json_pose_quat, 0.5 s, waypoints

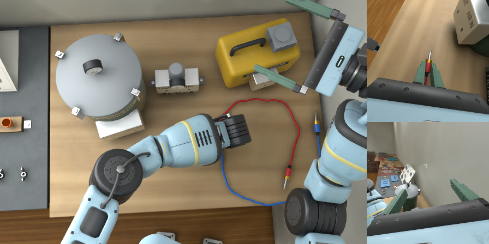R 588 -58 494, 33 94 -11, 89 -27 37, 110. L 416 87 41, -24 61 -75, 96 26 -9, 14. Base. Camera 318 59 1090, 17 3 -98, 15 -99 0
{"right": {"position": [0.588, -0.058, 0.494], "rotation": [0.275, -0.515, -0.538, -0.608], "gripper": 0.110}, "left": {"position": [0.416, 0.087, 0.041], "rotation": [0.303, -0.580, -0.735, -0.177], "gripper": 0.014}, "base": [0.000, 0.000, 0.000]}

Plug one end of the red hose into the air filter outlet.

{"left": {"position": [0.441, 0.101, 0.046], "rotation": [0.248, -0.771, -0.534, -0.243], "gripper": 0.000}}
